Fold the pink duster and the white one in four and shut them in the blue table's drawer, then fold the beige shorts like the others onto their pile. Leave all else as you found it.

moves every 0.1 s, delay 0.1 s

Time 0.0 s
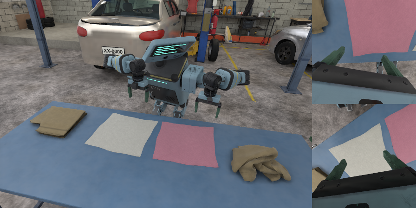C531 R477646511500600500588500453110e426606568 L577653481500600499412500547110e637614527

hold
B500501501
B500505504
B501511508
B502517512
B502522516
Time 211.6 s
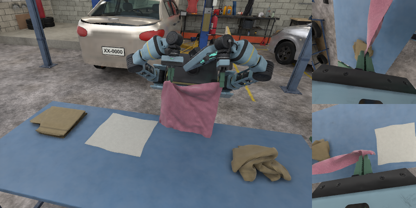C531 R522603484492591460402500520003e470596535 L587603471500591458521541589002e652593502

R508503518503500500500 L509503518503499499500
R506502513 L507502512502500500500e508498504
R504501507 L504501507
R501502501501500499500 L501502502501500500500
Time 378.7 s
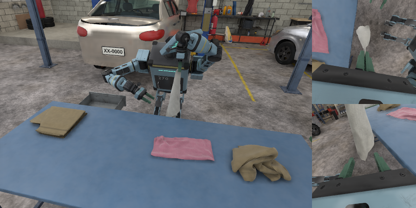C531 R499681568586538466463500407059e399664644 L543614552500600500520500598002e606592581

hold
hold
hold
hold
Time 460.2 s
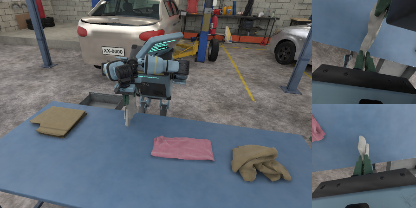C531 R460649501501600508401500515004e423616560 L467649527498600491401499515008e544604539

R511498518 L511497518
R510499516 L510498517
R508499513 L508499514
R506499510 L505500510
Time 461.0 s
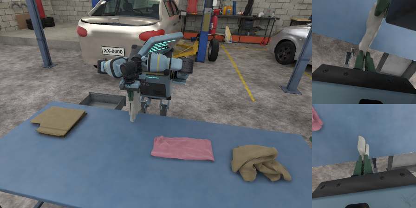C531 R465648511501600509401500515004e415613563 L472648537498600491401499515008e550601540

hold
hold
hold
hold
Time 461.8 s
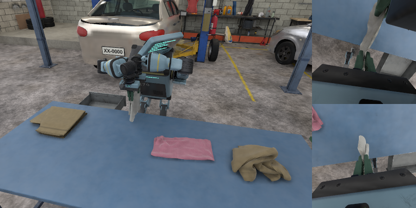C531 R465648511501600509401500515004e415613563 L472648536498600491401499515008e550602540

hold
B498500500
B491498500
B478494501
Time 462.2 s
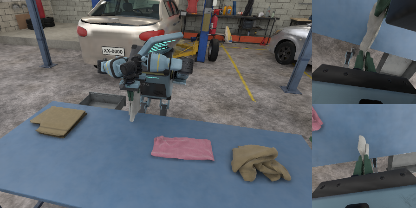C531 R466648512501600509401500515004e416613564 L472648537498600492401499515008e550602541

B464491502
B452488502
B445486502
B443485502
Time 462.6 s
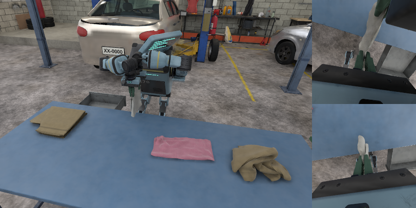C531 R466648529501600509401500514004e415613577 L472648554498600491401499515008e550602554

B444486502
B451488502
B459490502
B472493502
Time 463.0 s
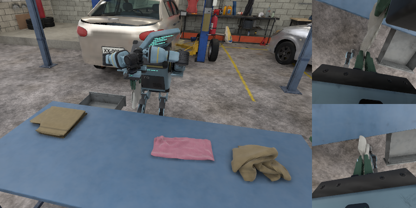C531 R466648555501600508401500513004e415613605 L472648580498600491401499514008e549601584

B486496501
B497498500
B501496500
B501492500
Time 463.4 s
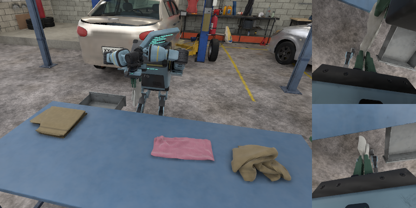C531 R465648558501600509401500513004e414613609 L471648583498600491401499514008e549602588

B500487500
B498483500
B498479500
B498477500
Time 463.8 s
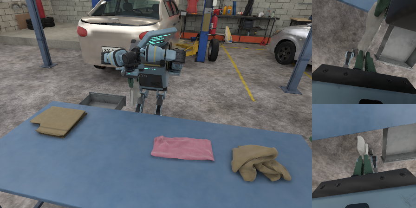C531 R458648560501600509401500513004e407613610 L465648585498600491401499514008e542602589

B498474500
B498471500
B498468500
B497466500
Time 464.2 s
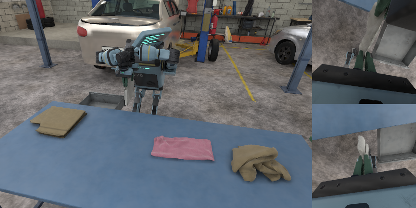C531 R446648563501600509401500513004e395613614 L453648588498600491401499514008e530602592

B497464500
B498463500
B498462500
B498461500
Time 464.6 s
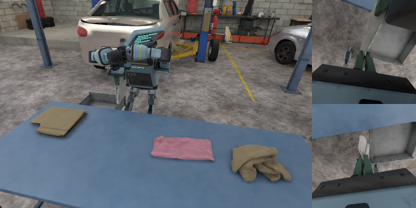C531 R433648567501600509401500513004e384613617 L439648592498600491401499514008e519602596

B497462500
B497463500
B498463500
B498464500
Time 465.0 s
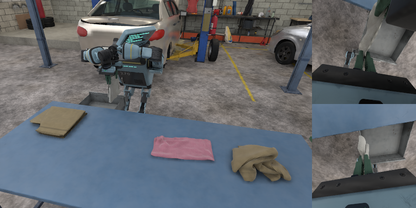C531 R415648572501600509401500513004e364613622 L421648597498600491401499514008e499602601

B498466500
R500500500 B498468500
B498470500
B498473500
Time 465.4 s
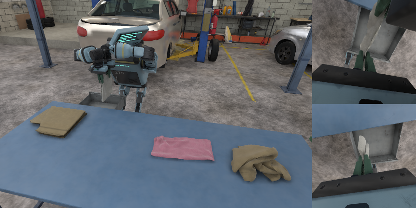C531 R401648575501600509401500513004e350613626 L407648601498600491401499514008e485602605

B498476500
B499480500
B499484500
B499487500
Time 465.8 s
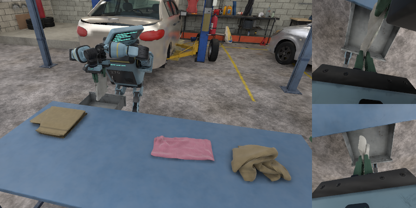C531 R392648578501600509401500513004e341613628 L398648603498600491401500514008e476602607

B499491500
B500495500
hold
hold
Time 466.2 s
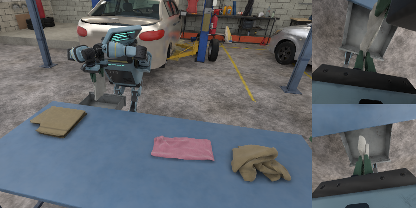C531 R389648578501600509401500513004e339613629 L396648604498600491401500514008e474602608

hold
hold
hold
hold
